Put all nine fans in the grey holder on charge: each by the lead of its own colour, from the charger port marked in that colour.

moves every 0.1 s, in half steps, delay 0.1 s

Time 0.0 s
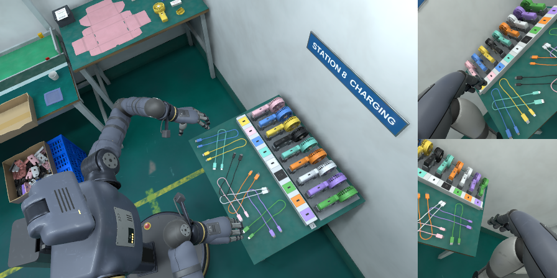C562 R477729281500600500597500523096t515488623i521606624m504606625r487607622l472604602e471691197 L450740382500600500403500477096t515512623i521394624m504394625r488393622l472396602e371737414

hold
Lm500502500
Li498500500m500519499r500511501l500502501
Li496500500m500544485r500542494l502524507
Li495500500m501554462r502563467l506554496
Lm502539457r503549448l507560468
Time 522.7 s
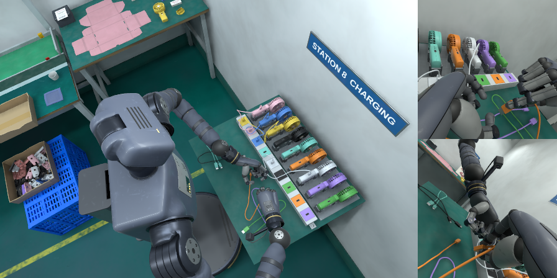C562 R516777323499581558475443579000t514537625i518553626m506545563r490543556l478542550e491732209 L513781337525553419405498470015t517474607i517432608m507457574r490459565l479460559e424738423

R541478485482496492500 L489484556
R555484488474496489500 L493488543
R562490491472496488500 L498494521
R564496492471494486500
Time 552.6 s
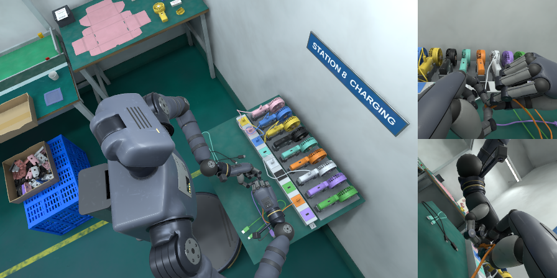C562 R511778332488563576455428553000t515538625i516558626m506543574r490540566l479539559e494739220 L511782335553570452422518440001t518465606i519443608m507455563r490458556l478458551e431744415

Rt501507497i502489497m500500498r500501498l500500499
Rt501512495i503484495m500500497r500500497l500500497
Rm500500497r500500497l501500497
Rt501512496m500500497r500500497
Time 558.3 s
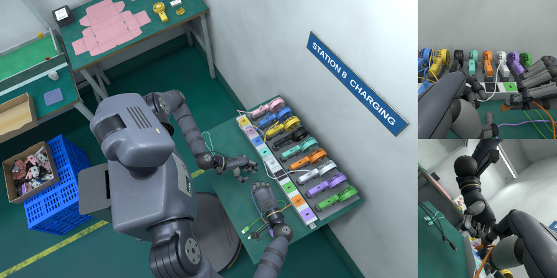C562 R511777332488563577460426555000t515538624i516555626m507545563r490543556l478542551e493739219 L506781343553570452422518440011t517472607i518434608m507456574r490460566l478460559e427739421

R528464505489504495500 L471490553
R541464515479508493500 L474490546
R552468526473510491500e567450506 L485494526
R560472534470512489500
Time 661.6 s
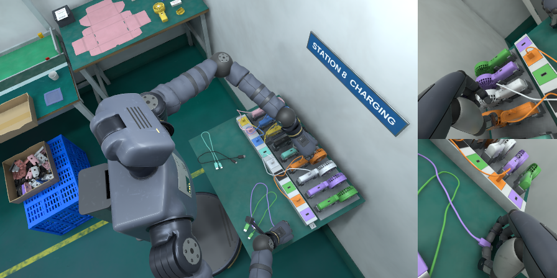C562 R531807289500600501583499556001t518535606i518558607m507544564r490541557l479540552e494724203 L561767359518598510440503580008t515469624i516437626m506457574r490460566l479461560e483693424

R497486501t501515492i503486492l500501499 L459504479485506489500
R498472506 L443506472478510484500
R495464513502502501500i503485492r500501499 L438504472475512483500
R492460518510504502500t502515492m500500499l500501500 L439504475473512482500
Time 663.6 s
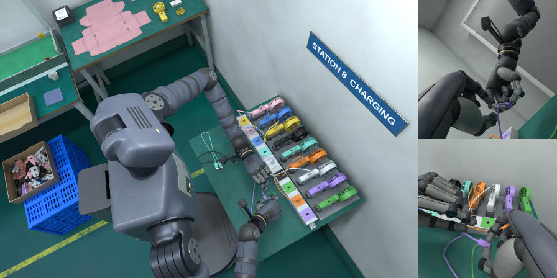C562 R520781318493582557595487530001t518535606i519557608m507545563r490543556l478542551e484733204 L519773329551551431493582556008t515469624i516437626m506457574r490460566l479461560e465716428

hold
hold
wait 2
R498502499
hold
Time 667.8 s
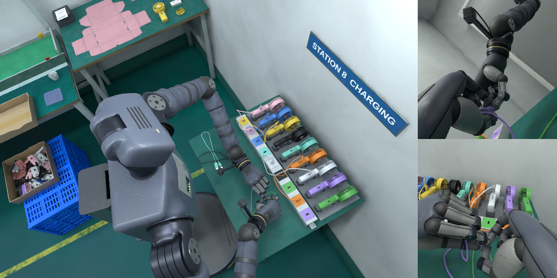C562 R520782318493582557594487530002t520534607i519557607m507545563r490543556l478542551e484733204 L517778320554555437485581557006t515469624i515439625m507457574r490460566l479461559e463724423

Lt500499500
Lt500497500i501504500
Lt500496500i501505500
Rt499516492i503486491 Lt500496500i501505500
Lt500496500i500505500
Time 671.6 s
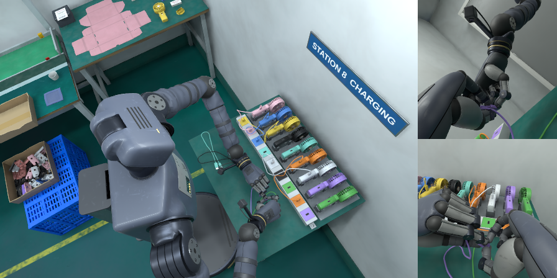C562 R520782318493582557594487530001t518535607i519557608m507545563r490543556l478542551e484733204 L518778321554555437485581557000t515462624i516444626m507457573r490459565l479461558e463724424

Lm500500497r500500497l501499498
Li502512496m500500497l500500498
Lm500500497r500500497l500500498
Rt501510494i502490493 Lm500500497l500500498
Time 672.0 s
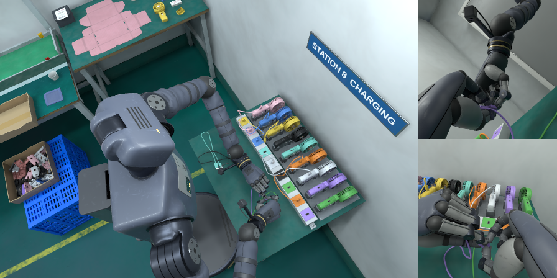C562 R520782318493582557594487530001t518535607i519557608m507545563r490543556l478542551e484733204 L518778321554555437485581557000t515461624i516444625m507456569r490460561l479460555e463724423

Rt500502499i500497499 Lm500500497r500499497l500499498
Rt500499500i500501500
Rt500497500i500503500 Lm500500497r500499498l500499498
Rt500496500i500504500
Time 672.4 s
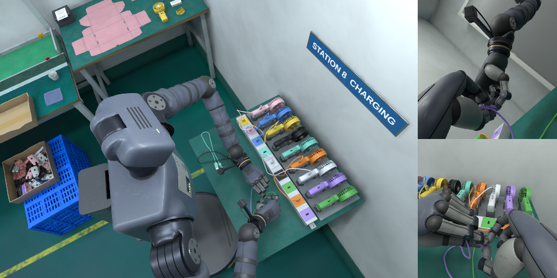C562 R520782318493582557594487530002t518534607i519558609m507545563r490543556l478542551e484733204 L518778321554555437485581557000t515461624i516445626m507456565r490459558l479460553e463724423

Rt500495500i499506500m500500501r500500501l500500501
Ri499506500m500499506r500497503l501498503 Lm500499499r499499499l500499499
Ri499504499m500498507r500497504l501497504
Rt500499499m500499507r500500505l500499504
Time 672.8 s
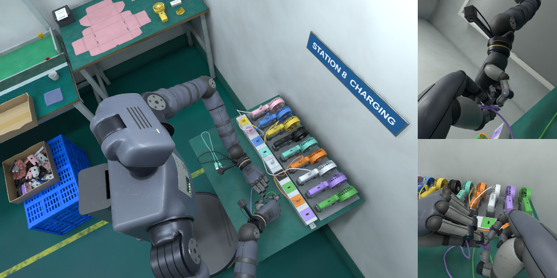C562 R520782318493582557594487530010t518529607i518564609m507544565r490542557l478541552e484733204 L518778321554555437485580557000t515461624i516445626m507456563r490458557l478459551e463724423

Rm500500505r500500504l500500503
R502498496m500501504r500500502l500500503
R505496487r500500502
R510492476r500500502l501500502
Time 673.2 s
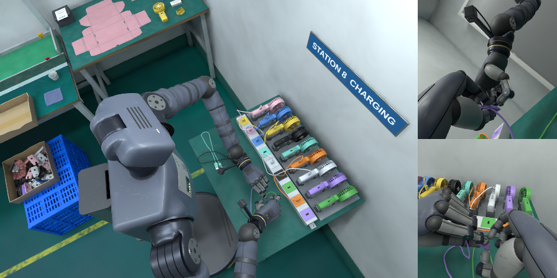C562 R520782317493582557594487530012t518528606i518566608m507543573r490541563l478540557e484733204 L518778321554555437485581557000t515461624i516445626m507455563r490458556l478458551e463724423

R517486464r500500502e510464472
R521484455r500500502l501500501 L502496494
R523482449 L509490484
R525480445 L518482473502500501500e518498488
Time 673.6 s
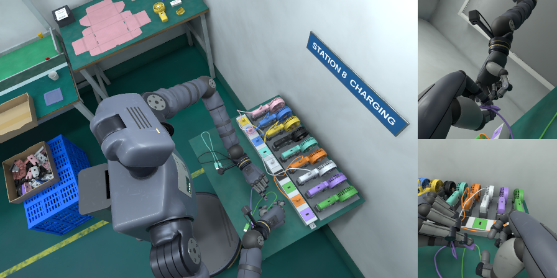C562 R523779310493582557594487530012t518528606i517566608m507544574r490541565l479540559e485726198 L518777320554555437485581557000t515461624i516445626m507455563r490458556l478458551e463724423

R525480445 L532474466505500504500
R520486456 L549470462510498506500
R510492476 L567468465520494510500
L573472472523494512500
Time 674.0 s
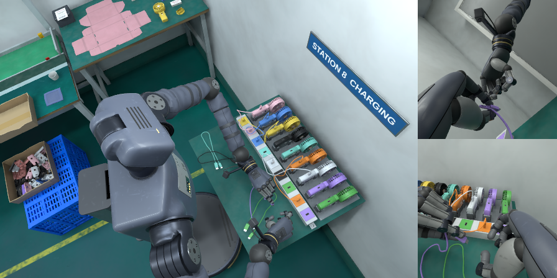C562 R528775299493582557594487530012t518528606i517566608m507544574r490541566l479540559e484715191 L525773314553559439483578561000t515461624i516445626m507455563r490458556l478458551e468723420

L557478483520496510500
L540482487516498509500e471556471
R499500502 L537488494514498508500e454574459
L543494501518494510500e470560453
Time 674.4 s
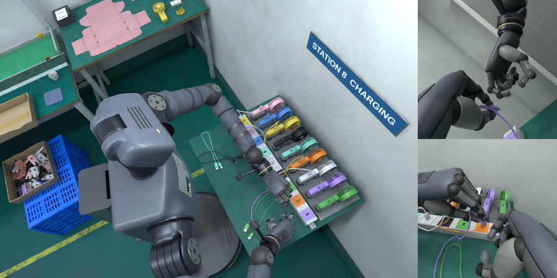C562 R529775298493582557594487530012t518528606i517566608m507544574r490541566l479540559e484715190 L538768309549572450475566571000t515461624i516445626m507455563r490458556l478458551e468729415

L561494504523492512500e505534448
L575490503528492516500
L576492506529492519500
L573494511530492517500
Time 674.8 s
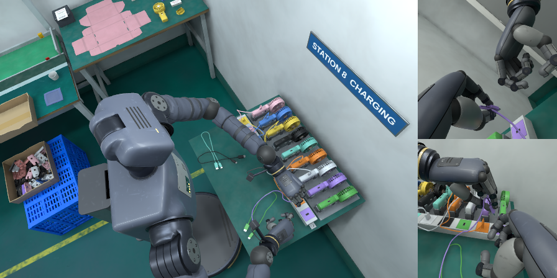C562 R529775298493582557594487530012t518528606i517566608m507544574r490541566l479540559e484715191 L550767310543583465466551579000t515461624i516445626m507455563r490458556l478458551e468737404

L571498517531492515500
L570502520530492517500e571446469
L566510530530494517500
L560514538530494517500
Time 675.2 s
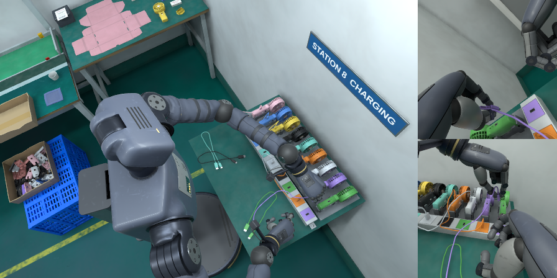C562 R529775298493582557594487530012t518528606i517566608m507544574r490541566l479540559e484715191 L566767314533594487456527586000t515461624i516445626m507455563r490458556l478458551e483729396

L544522545525494513500
L529526549518496510500
L513526547511498505500
L503522538
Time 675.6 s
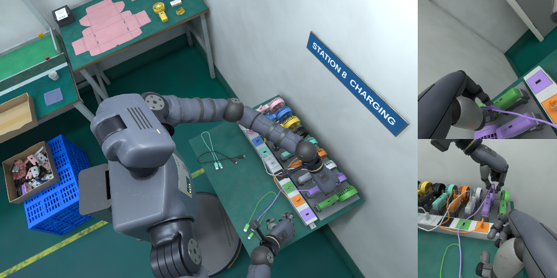C562 R529775298493582557594487530012t518528606i517566608m507544574r490541566l479540559e484715191 L576772324523597506451506587000t515461624i516445626m507455563r490458556l478458551e491721391

L499514523
hold
hold
hold
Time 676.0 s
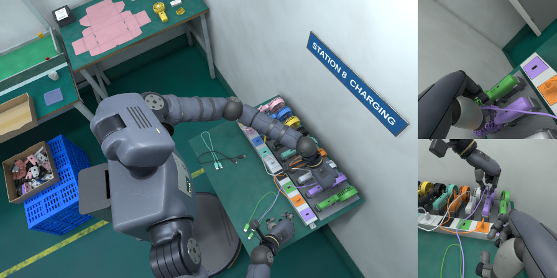C562 R529775298493582557594487530012t518528606i517566608m507544574r490541566l479540559e484715191 L576775330522597508450504587000t515461624i516445626m507455563r490458556l478458551e490722392

L500502500
L497512503494500498500
L494522504490500494500
L494524504492500494500
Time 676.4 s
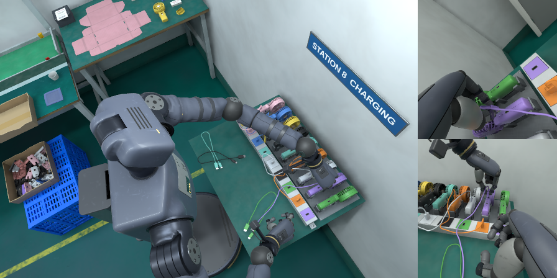C562 R529775298493582557594487530012t518528606i517566608m507544574r490541566l479540559e484715191 L576776329523597507450506587000t515461624i516445626m507455563r490458556l478458551e490722393

L497520503495500496500
L499512502
hold
hold
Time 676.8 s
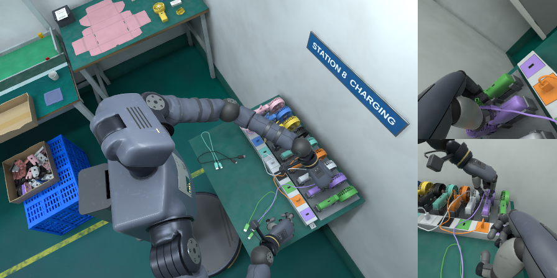C562 R529775298493582557594487530012t518528606i517566608m507544574r490541566l479540559e484715191 L575780330526596502451511586000t515461624i516445626m507455563r490458556l478458551e487726394

L498500499
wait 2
L500502500
L503504499
L505508498
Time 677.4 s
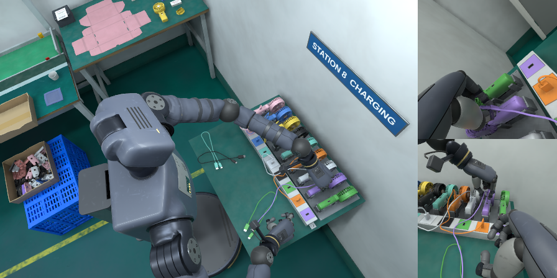C562 R529775298493582557594487530012t518528606i517566608m507544574r490541566l479540559e484715191 L575780330526596503451511586000t515461624i516445626m507455563r490458556l478458551e487726394

L506508500
L502508501
L497508501
hold
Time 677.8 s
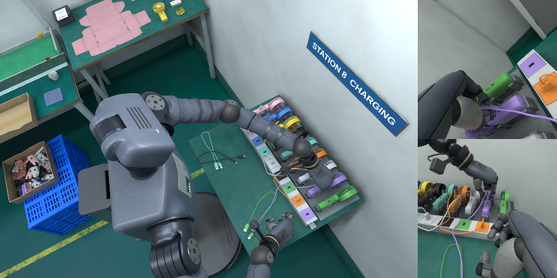C562 R529775298493582557594487530012t518528606i517566608m507544574r490541566l479540559e484715191 L576781330526596502451511586000t515461624i516445626m507455563r490458556l478458551e487726392

L498508504
hold
hold
L499506502502496501500t502487496i503514495r500499500
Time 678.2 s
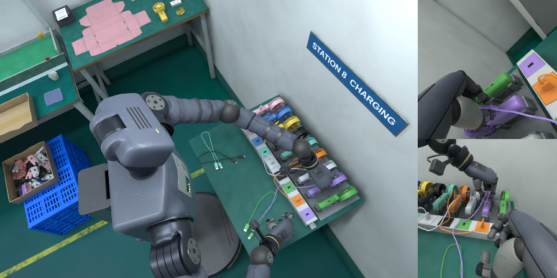C562 R529775298493582557594487530012t518528606i517566608m507544574r490541566l479540559e484715191 L576782330527596502451511586000t514461624i516444626m507455563r490458556l478458551e487726392

L499506502502494501500t503480492i504521491l500500501
L498510504500492500500t503479492i504522490
L498512504500492500500
L498514506l501500500
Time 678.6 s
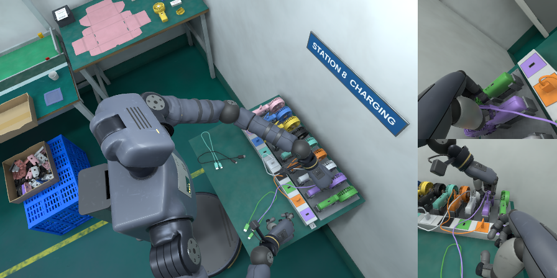C562 R529775298493582557594487530012t518528606i517566608m507544574r490541566l479540559e484715191 L576782330527596503448511584000t514460624i516445626m507455563r490457556l478458551e487727392

L498516506
hold
hold
L498512504
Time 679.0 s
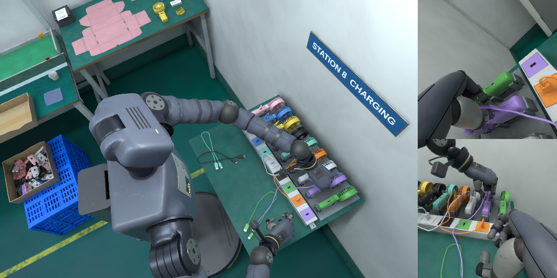C562 R528775298493582557594487530012t518528606i517566608m507544574r490541566l479540559e484715191 L576782330527596504446512583000t514460624i516444626m507455563r490457556l478458551e486727392

L499506502
L500502500501500503500
L502500501
L499500502502500496500
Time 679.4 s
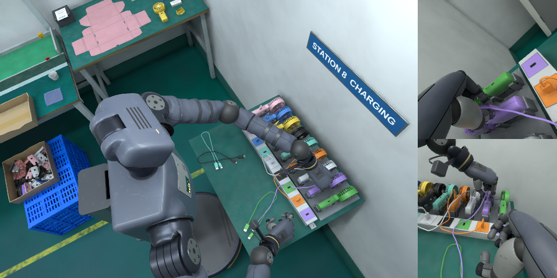C562 R529775298493582557594487530012t518528606i517566608m507544574r490541566l479540559e484715191 L576782330526596504446511584000t514460624i516444626m507455563r490457556l478458551e487727392

L499500502501500492500
hold
L500500500499500497500
hold
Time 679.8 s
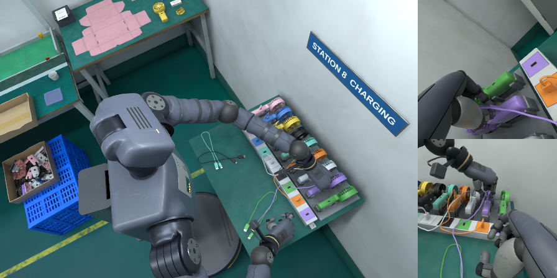C562 R529775298493582557594487530012t518528606i517566608m507544574r490541566l479540559e484715191 L576781330529595505446513584000t514460624i516445626m507455563r490457556l478458551e486727393

L500502500
hold
L499502502498500495500
L498502504497500492500
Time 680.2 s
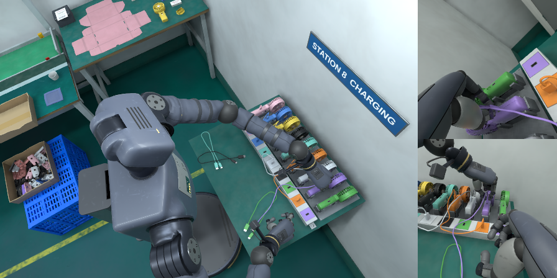C562 R529775298493582557594487530012t518528606i517566608m507544574r490541566l479540559e484715191 L576781330530595504447513584000t514460624i516445626m507455563r490457556l478458551e485728393

L498504504498500495500
L498508504
L498512504
L498514504
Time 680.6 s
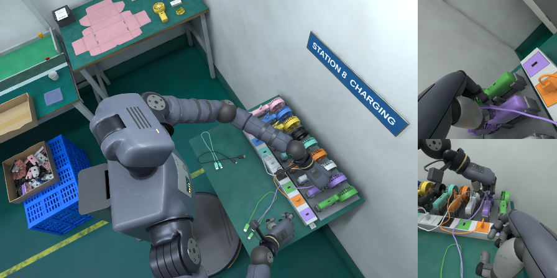C562 R529775298493582557594487530012t518528606i517566608m507544574r490541566l479540559e484715191 L575782330534594502447517583000t514460624i516445626m507455563r490457556l478458551e484729395

L498516504
L498518506
hold
hold
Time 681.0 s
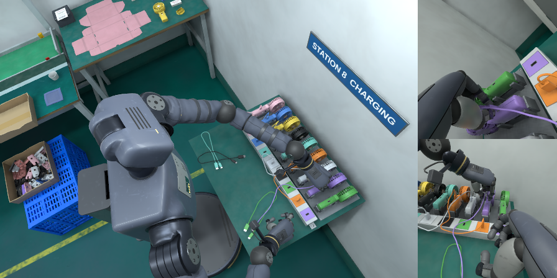C562 R528775298493582557594487530012t518528606i517566608m507544574r490541566l479540559e484715191 L575782330535594502448517583000t514460624i516444626m507455563r490457556l478458551e483729395

L500518504
hold
hold
L498516504501496503500t504476489i505526487
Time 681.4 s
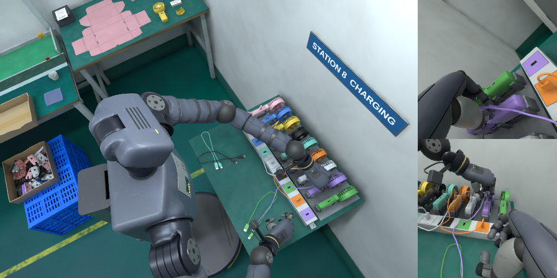C562 R528775298493582557594487530012t518528606i517566608m507544574r490541566l479540559e484715191 L575782330535594502448518583000t513460624i516444626m507455563r490457556l478458551e483729395

Lt506467482i508535479
L498520504501496503500t507466481i508536478
L498522506501494503500t507466481
L496524505
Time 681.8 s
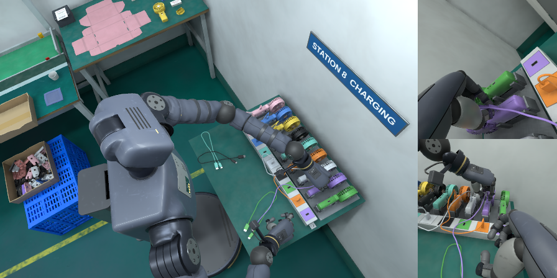C562 R528775298493582557594487530012t518528606i517566608m507544574r490541566l479540559e484715191 L575782330535594503446518582000t513459623i516444626m507455563r490457556l478458551e483730394

L497526507
L498526510
L498526510
L498526510
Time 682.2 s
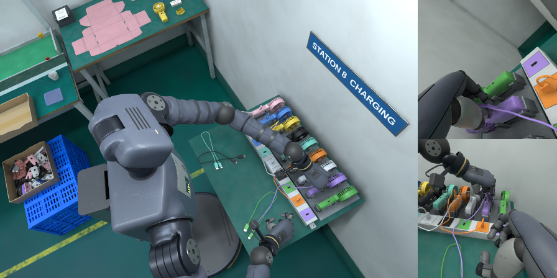C562 R528775298493582557594487530012t518528606i517566608m507544574r490541566l479540559e484715191 L575783330535594503444518581000t510456622i516443626m507455563r490457556l478458551e482731394

hold
hold
L498526510498494499500
L497526512495488496500
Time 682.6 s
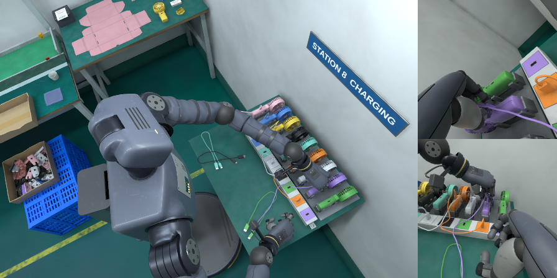C562 R528775298493582557594487530012t518528606i517566608m507544574r490541566l479540559e484715191 L575783330535594503444519581000t510456622i516443626m507455563r490457556l478458551e482731394

L495526513493486495500
L496526514493486495500t510471484i508539477
L497526512
hold
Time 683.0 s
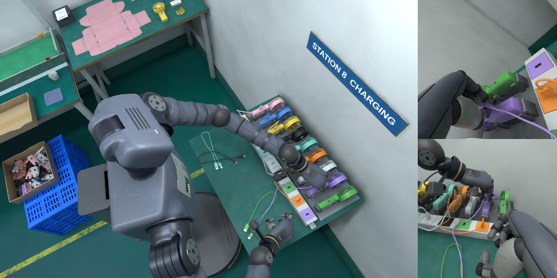C562 R528775298493582557594487530012t518528606i517566608m507544574r490541566l479540559e484715191 L574784330541591500439527574000t509454621i516442626m507455563r490457556l478458551e477736394

L500524511503498503500
hold
hold
L497522512
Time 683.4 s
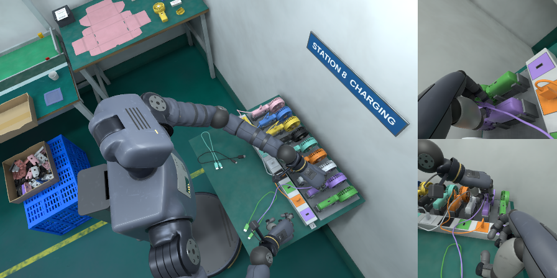C562 R528775298493582557594487530012t518528606i517566608m507544574r490541566l479540559e484715191 L574784330541591500438528573000t508453621i516442626m507455563r490457556l478458551e476737394

hold
L495524511
L495522513
hold
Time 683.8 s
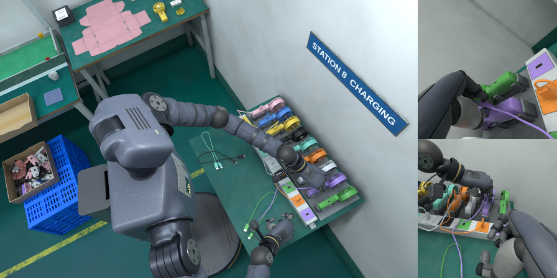C562 R528775298493582557594487530012t518528606i517566608m507544574r490541566l479540559e484715191 L574784330542591500438528573000t508453620i516441626m507455563r490457556l478458551e476737394

L497522512
hold
hold
L498518510506500507500t511478489i507537481r500500499
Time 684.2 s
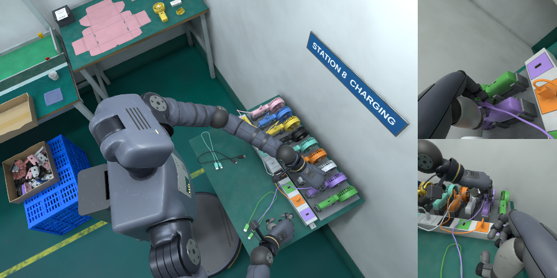C562 R528775298493582557594487530012t518528606i517566608m507544574r490541566l479540559e484715191 L574784330542591500438528573000t508452620i516441627m507455563r490457556l478458551e475737394

L501516507510500513500t510481491i506534483e517486496
L502512505512498514500t509483493i505532486e522484494
L502512505510498513500t509485494i505530487
L502512505507500509500t509485494i505529487
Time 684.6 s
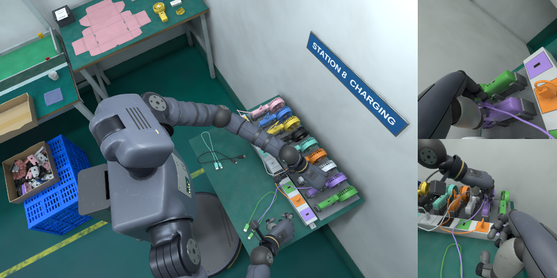C562 R528775298493582557594487530012t518528606i517566608m507544574r490541566l479540559e484715191 L574784330536593505437521575000t508453621i516441627m507455563r490457556l478458551e478735393

Lt509485494i504528488
Lt509485494i505527488
L499514508i505526489
Lt508488496i504524491
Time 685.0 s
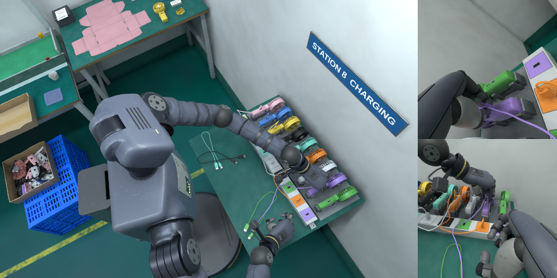C562 R528775298493582557594487530012t518528606i517566608m507544574r490541566l479540559e484715191 L574784330534594506437519575000t508454621i516441627m507455563r490457556l478458551e480734393

L500510506504500506500t508491497i504520492
L501508507504500510500t508494499i503518494
L502506505504500512500t508495499i503516495
L501504503504500510500t506496499i501514495
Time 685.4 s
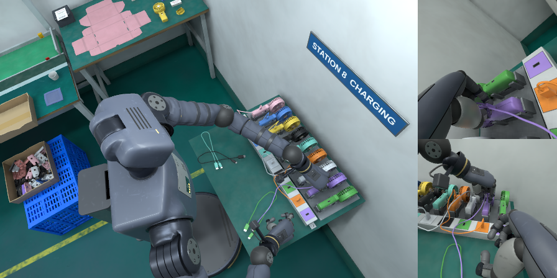C562 R529775298493582557594487530012t518528606i517566608m507544574r490541566l479540559e484715191 L574783330531595507436515575000t509456623i516442627m507455563r490457556l478458551e481733392

Lt506495499i502513496
Lt505495499i501512496
L498504504501498503500m500500501r500500501
Li501510497
